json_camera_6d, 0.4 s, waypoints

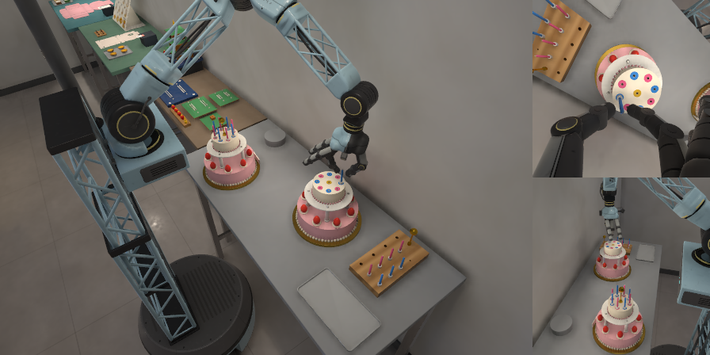R 261 -27 1160, 0 69 72, -91 -30 29, 18, tips 0 -22 175, 30 123 158, 0 20 178, -30 124 157. Camera 1075, -8 -72 -69
{"arm": {"position": [0.261, -0.027, 1.160], "rotation": [-0.417, 0.653, -0.632, -0.909, -0.302, 0.288], "gripper": 0.018, "thumb": [0.000, -0.022, 0.175], "index": [0.030, 0.123, 0.158], "middle": [0.000, 0.020, 0.178], "ring": [-0.030, 0.124, 0.157]}}

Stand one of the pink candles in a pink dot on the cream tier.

{"arm": {"position": [0.273, -0.013, 1.112], "rotation": [-0.418, 0.653, -0.631, -0.909, -0.303, 0.288], "gripper": 0.018, "thumb": [0.000, -0.022, 0.175], "index": [0.030, 0.124, 0.157], "middle": [0.000, 0.020, 0.178], "ring": [-0.030, 0.124, 0.158]}}
